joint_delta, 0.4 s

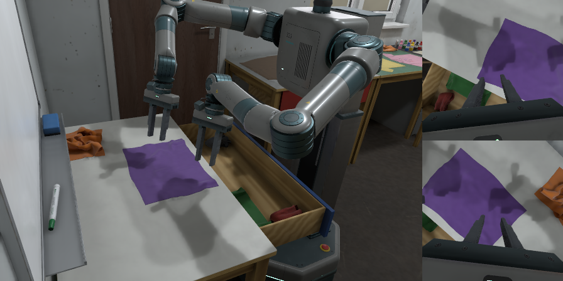R joints 102 28 -123 103 -97 50 43, 643 -115 865, 20 13 -97, 55 -83 0, 46. L joints 72 27 -86 118 62 -102 122, 539 100 860, 21 14 -97, 55 -83 0, 46. Torso joints 702. Base. Camera 957 942 1469, -40 -77 -49, -90 44 5

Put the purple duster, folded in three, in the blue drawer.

R473434535358634544216500 L515478502442567516629500 B500500500
